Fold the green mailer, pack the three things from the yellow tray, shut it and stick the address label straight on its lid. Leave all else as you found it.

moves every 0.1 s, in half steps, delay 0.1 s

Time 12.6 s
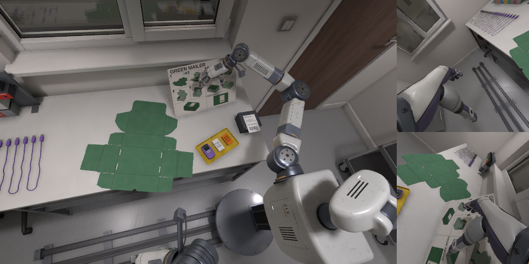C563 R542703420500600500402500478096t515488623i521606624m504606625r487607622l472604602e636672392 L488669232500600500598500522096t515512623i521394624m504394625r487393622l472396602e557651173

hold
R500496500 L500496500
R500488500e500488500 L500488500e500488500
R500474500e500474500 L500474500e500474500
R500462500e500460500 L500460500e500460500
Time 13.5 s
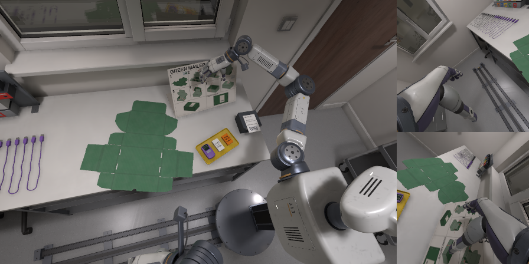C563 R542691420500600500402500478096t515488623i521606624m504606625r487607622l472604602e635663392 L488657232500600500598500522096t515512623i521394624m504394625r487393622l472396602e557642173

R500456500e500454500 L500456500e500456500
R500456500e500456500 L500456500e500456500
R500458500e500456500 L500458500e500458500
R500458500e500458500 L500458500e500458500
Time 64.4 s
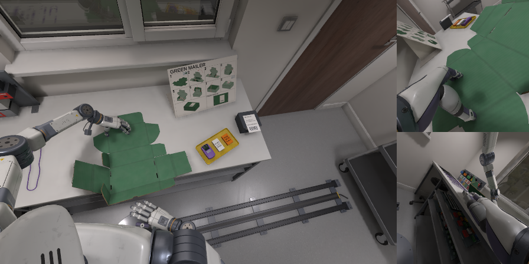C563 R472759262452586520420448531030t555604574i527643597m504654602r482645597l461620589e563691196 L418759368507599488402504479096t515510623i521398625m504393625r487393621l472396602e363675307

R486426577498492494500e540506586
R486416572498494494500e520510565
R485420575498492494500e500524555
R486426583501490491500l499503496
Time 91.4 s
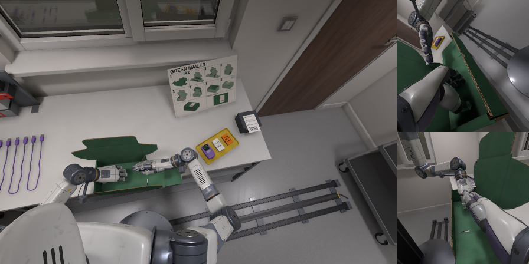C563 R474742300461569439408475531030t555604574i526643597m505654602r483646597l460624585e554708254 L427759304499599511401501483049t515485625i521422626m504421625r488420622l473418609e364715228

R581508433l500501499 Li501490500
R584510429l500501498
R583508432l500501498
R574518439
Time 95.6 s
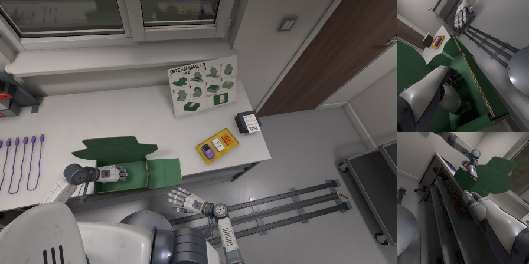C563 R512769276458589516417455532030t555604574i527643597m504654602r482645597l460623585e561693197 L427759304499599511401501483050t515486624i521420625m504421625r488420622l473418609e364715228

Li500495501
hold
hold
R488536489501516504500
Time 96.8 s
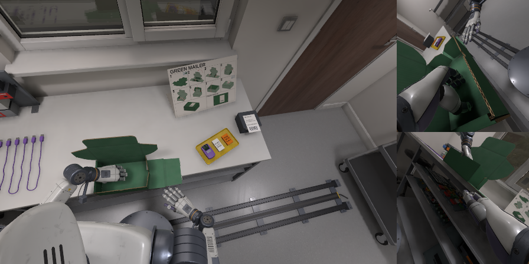C563 R501785282461587531433450554030t555604574i527643597m504654602r482645597l460623585e540705194 L427759304500599511401502483051t515487624i521421626m504421625r488420622l473418609e364715227

R498458524499490496500
R510448518496478495500 Li501495500
R513448525496468495500m500499500
R512454534496464495500m500499500 Lt501499500
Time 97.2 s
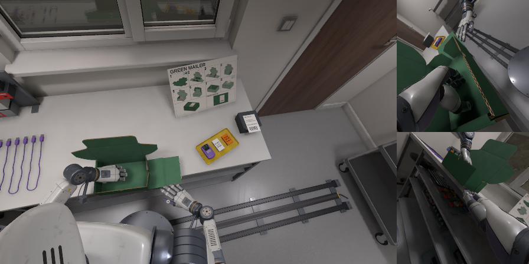C563 R501776287461589525424453546028t555604574i527643597m504651605r482645597l460623585e551703199 L427759304499599511401501483050t515486625i521420626m504421625r488420622l473418609e364715228

R506462538496462495500m500501498
R503466539496462495500m500503496
R500468544496462495500i498501499m500505495
R492468551498464494500 Li501496500
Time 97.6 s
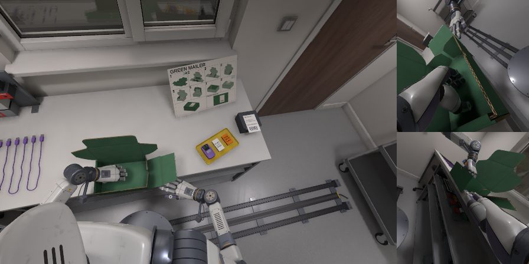C563 R502769292460590513414457527027t555604574i529642598m505649605r482645597l460623585e559702210 L427759304499599511401501483050t515486625i521420625m504421625r488420622l473418609e364715228

R484466558498464494500m499506494
R475464563498462494500i496501499
R469464565498464494500 Lt501499500i501499501
R464466561502466493500i499500500m500504494
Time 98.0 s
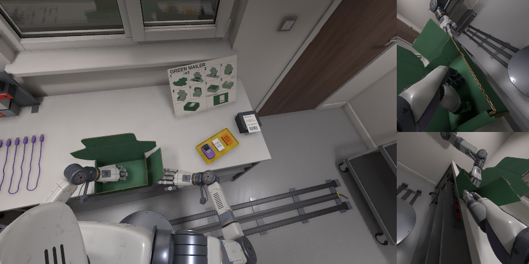C563 R499763303462593502408462504030t555604574i526644596m504653603r482645597l460623585e563703229 L427759304499599511401501483051t515486625i521418625m504421625r488420622l473418609e364715228

R462462555505472496500i501500500 Li501500501
R488452544516480505500m500503495
R517440532525488517500m499502497 Li502500500
R534434525530492521500m499503496 Li502501500
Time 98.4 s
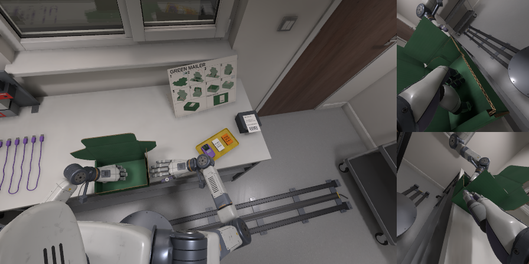C563 R495754313462592503409463485031t555604574i526644596m505655599r482645597l460623585e561705244 L427759304499599511401501483051t515486624i521418626m504421625r488420622l473418609e364715228

R535438522529494522500m500503497
R522462516520496514500 Li502502500
Rm500501500
R499500503m500499502 Li501502500
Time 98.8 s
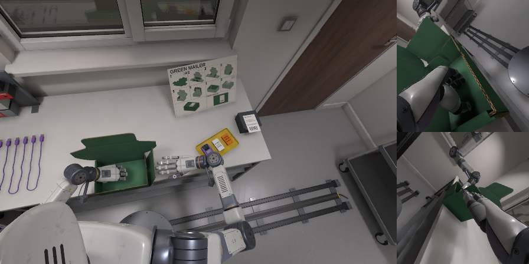C563 R500743317450585516415455474032t555604574i526644596m504658596r482645597l460623585e564703242 L427759304499599511402501483051t515486624i521419625m504421625r488420622l473418609e364715228

R499500503m500496505 Lt501498500i501503500
Rm500496505 Li501503501
Rt503498502i500498503m500497504 Li501504501
Rt519481512i498490511m500494506r500498503l500500501 Lt502497500
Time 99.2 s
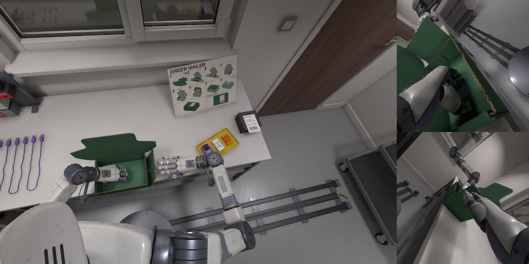C563 R500743317450585516415455474030t555604574i526644596m504654601r482645597l460623585e564703242 L427759304499599511402501483052t515487624i521419625m504421625r488420622l473418609e364715228

Rt521453530i497480518m500478516r502490510l502497504
Rt499425543i496473520m500468518r503478518l506491510 Li502504500
Rt456412538i497475515m500469514r504474517l509485514
Rt442431520i498482509m500478508l509486512 Lt502496500i502505500
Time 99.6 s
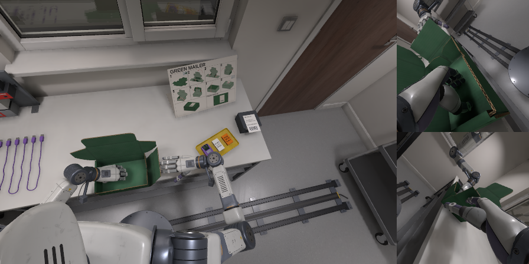C563 R500743317450585516415455474064t570544613i523620617m504626620r485628612l464617592e564703242 L427759305500599511402502483052t515487624i521419626m504421625r488420622l473418609e364715228

Rt460463505m500485504r502489505 Li501505500
Rt483482497i499496502m500491502r501489504l503495503
Rt492492498
Rr500495502 Lt501495500i501506499
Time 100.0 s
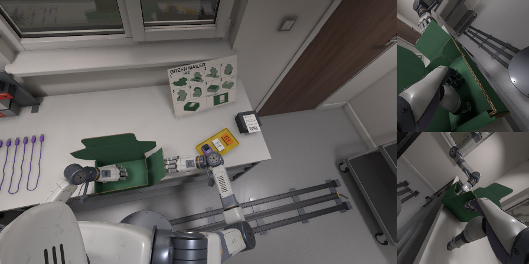C563 R500743317450585516415455474096t520490624i521607624m504607626r487609621l471604602e564703242 L427759305500599511402502483052t515487624i521419626m504421625r488420622l473418609e364715228

R497500503499500503500t496507501i500491502m500494500r500493501l500496503
R484492510497494509500t499513501i500488501m500488499r500488500l500492505
R472484516496490518500t499514501i500486501r500489500 Lt502495500i501506500
R462478519496486525500t500511500i500489500m500489500r500489500l501492504
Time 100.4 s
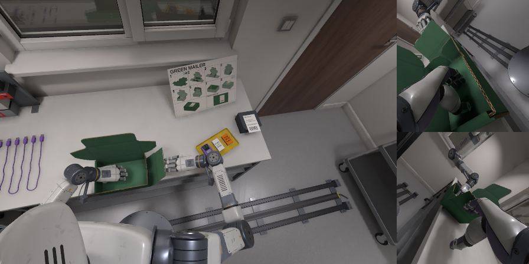C563 R498742318446583514417451473083t515498625i521595626m504597625r488598622l472598605e563704243 L427759304499599511401501483051t514487624i521420625m504421625r488420622l473418609e364715228

R460480518496486525500t500510500i500489500m500488501r500488500l501491503 Lt503494500
R457480510496488525500t500511500i500490500m500488501r500489500l500490502e469514534
R454484503496490525500t500504500i500499500m499499500r500494500l500494501e472514522
R453486497493492523500t501518498i500492499m500497499r500495500l499496499 Li500506500
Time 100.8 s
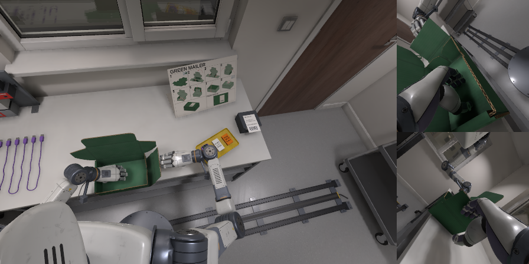C563 R488737320430571505431435467055t515512625i521582626m504582626r488583622l473583611e555708252 L427759304499599511401501483051t515487624i522421625m504421625r488420622l473418609e364715228

R450488496495494523500t502532493i500484498m500492498
R451492491496494518500t503538488i500478496m500487497
R450500489497496516500t499487502i500505501m500500501 Lt503493500
R451504491496496514500
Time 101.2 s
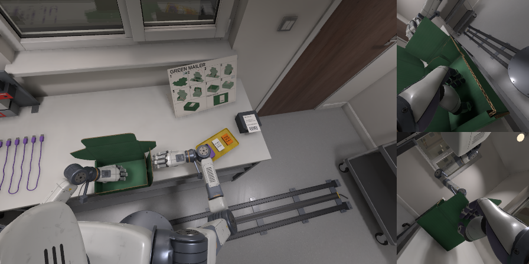C563 R479735318422562500441426467009t517545617i521564623m504573623r488580622l472582609e550710253 L427759304499599511401501483051t514487624i521421625m504421625r488420622l473418609e364715228

R453506493498498511500m500508502
R456506494498498507500
R458510493m500501500
R458512495501502496500m500499500 Lt504493500i500506500
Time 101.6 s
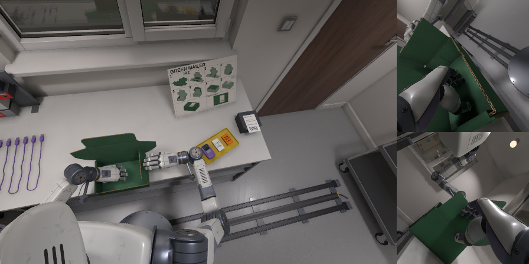C563 R469736316417556498447422467050t515515625i521577626m504581626r488580622l472582609e543714253 L427759304499599511401501483051t514487624i521421625m504421625r488420622l473418609e364715228

R458514495504504488500i500503500 Lt504492500
R465514497509506478500
R474512498513510470500i500504500
R483512499514512466500 Li500506500
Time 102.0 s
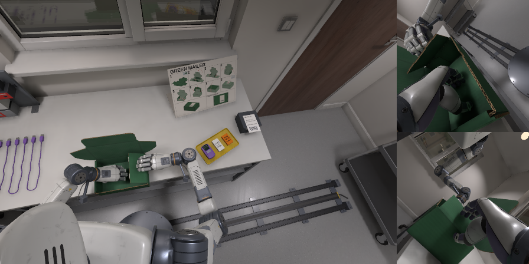C563 R463739315426567504436431465051t515514625i521580626m504580626r488580622l472582609e543714251 L427759304499599511401501483050t514486624i521420625m504421625r488420622l473418609e364715228

R487510500514512466500 Lt504492500
R487512500516512465500e527490493
R486514503516512467500i501499500
R486518503516514467500i501498499 Li500506501
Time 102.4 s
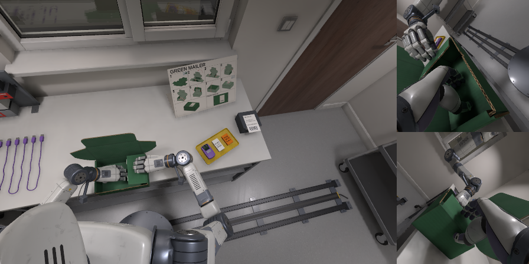C563 R461741315444581518419452465052t515514625i521582626m504580626r488580622l472582609e547713249 L427759304499599511401501483050t514486625i521420625m504421625r488420622l473418609e364715228

R489522504517514469500
R489524504519514468500i500497500
R491524505518512471500t500500499 Lt504494499
R493516504513508481500i499497500 Li500505499
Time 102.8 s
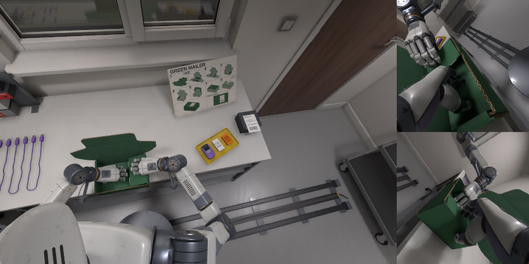C563 R460746316465588533408475469051t515514625i522580625m504580626r488580622l472582609e548712248 L427759304500599511401502483047t516483625i521422626m504421625r488420622l473418609e364715228

Ri499498500 Li500504499
Lt502497500
Ri500498500 Lt501499500
Lt501500500
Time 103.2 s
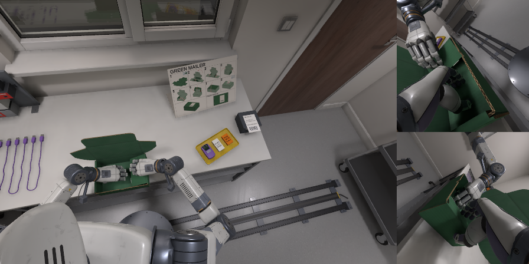C563 R459746316468588535407479469051t515514624i521580625m504580626r488580622l472582609e548713248 L427759304500599511401501483045t517481624i520421626m504421625r488420622l473418609e364715228

R500508506502502493500t500505500i500500501m500494499r500495500l500494500 Lt500501500
R501516508507506483500 Lt500502501
R501522508511508475500m500495500r500495500l500495500 Lt500502501
R499524509514508472500t500504500i500500499m500496500r500495500l500495500 Lt499503501i501503499
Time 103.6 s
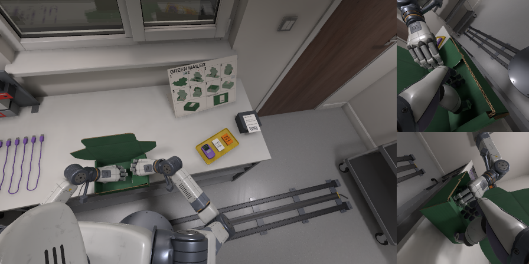C563 R460748317477589540405488472045t515518624i521581626m504575625r488575622l472576609e547713248 L427759304499599511401501483045t517482624i520422625m504421625r488420622l473418609e364715228

R501524510512506473500m500501500r500495500l500495500 Lt499504501
R504520511510502480500t500503501r500495500l500495500 Lt499505501
R506518511508496487500t500503500r500495500l500495500 Lt499506501
R508516510507492489500t500504500r500494500l500495500 Lt499507501i501501500
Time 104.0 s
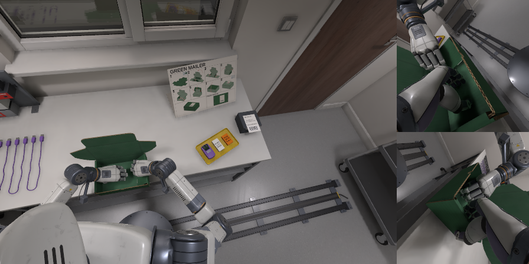C563 R461752319490588547404503473043t515521624i521582625m504576625r488570622l472571609e545714249 L427759304498599511401500483044t516481624i521423625m504421625r488420622l473418609e364715228

R510514511506490492500t500504500i500500501r500494500l501495500 Lt498508501i501500501
R510514511506490494500t500504500r500499500l501495500 Lt498509501
R508512510504490494500t500504500l500495500 Lt498510501i500499501
Rt500504500l500495500 Lt498510501i500498501
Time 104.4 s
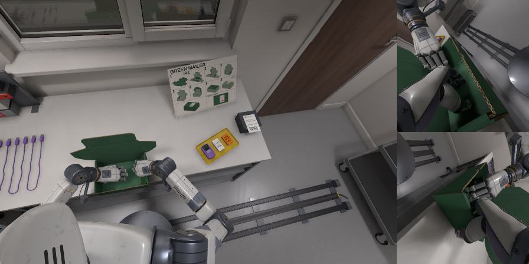C563 R463754320491586550406510467038t515526624i521582626m504576625r487567622l473564609e546713251 L428759304499599511401501483044t516482624i521424625m504421625r488420622l473418609e364715228

Rt500504500l500495500 Lt497511500
R501502504499500503500t500504500l500495500 Lt497512500i501496500
Rt500503500l500495500 Lt497512500
R501500504497500505500t500503500i500501500l500495500 Lt498511500i501495501
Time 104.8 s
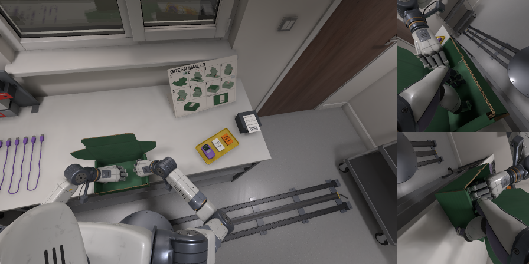C563 R463754321490586550407510465033t515531624i521583626m504576625r487567622l472557609e547713251 L427759304499599511401501483047t515484624i521424625m504421625r488420622l473418609e364715228

R501500504497498505500t500503500l501500500 Li500495501
R504500505t500503500l501500500 Li500494501
R504500505499498503500t500503500 Li500494501
R504498505497498503500t499503500i500501500 Lt500505500i501493501
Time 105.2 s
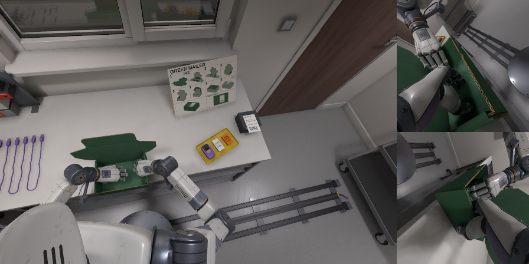C563 R463754321488586549407507464031t516534624i521584626m504576625r487568622l472557610e548712252 L427759304499599511401501483052t513489624i521423625m504421625r488420622l473418609e364715228

R502498506497500505500t499504500
R501498504497500505500t500502500 Lt501498500i500498500
Rt501513495i500493499m500496499r500507499l500519499 Lt502490500i500502500m500502500
R501498504499498504500t503528487i500484498m500492498 Lt502484499i500505500m500503500
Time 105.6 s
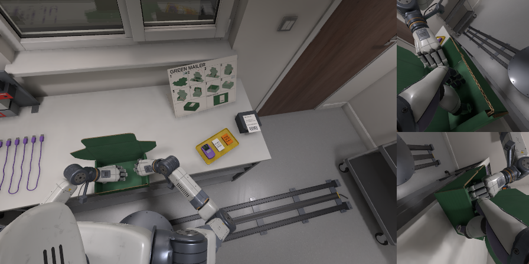C563 R464754321485587548407504463029t515536625i521584626m504577625r487569622l472559610e548712252 L427759304500599511401501483053t513490624i521422625m504421625r488420622l473418609e364715228

Rt504532483i500481497m500489497l500515499 Lt502483499i500507500m500503500
Rt502524488i500488499m500492498 Li500505500
R496496499499500503500t503526486i500486498m500491498r500497500 Lt502491499i500503500m500499500
Rt503529483i499484497m500490497r500495499 Lt502497500i500501500
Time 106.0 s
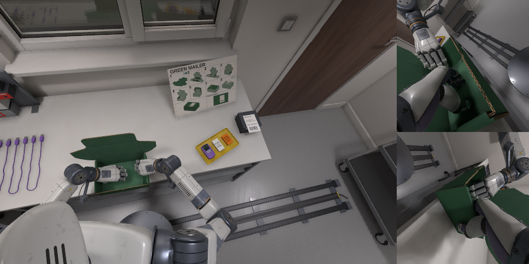C563 R464754321483586548407503463020t516542623i521579625m504574625r487575621l472577609e549711252 L427759304499599511401501483041t514480624i521424625m504424625r488420622l473418609e364715228

Rt503531482i499483497r500497500l500499500 Lt501500500i499500500m500498500
Rt504533481i500481496m500488496r500496499l500497500 Lt501502500
Rm501488497r500498500 Lt501504500i500499500m500499500
Rt504532482r500499500l500497500 Lt501504501m500499500
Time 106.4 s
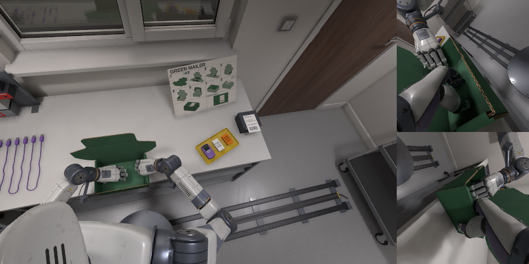C563 R465754321483587547407502463015t516543622i521575625m504571624r487569621l472574609e549711252 L428759304500599510401501483042t514480623i521424624m504422625r488420622l473418609e364715228

Rt504532482r500499500l500497500 Li500498501
R493494498i499486497m500490497r500497500 Lt501503501i500497501
R491492499t504530482i499487497r500496499l500498500 Lt501503501
R491490497m500492498r500496500l500498500
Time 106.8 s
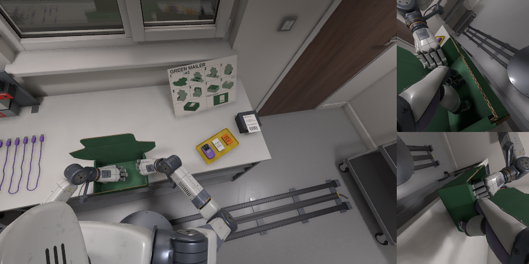C563 R465754322483587547407502463004t516549621i521569624m505566623r487567621l472572609e549711252 L427759304499599510401501483044t514483624i521426624m504421625r488420622l473418609e364715228

Rt503527484i499488498m500491498l500498500
Ri499488497r500500501l500498500
Rt503528483i499487496m500490496r500501500l500498500
Rt503529483i499486496m500489496r500499500l500498500 Lt502501500
R494492500r500498499l500498500
Rt503530482i500486496r501496499
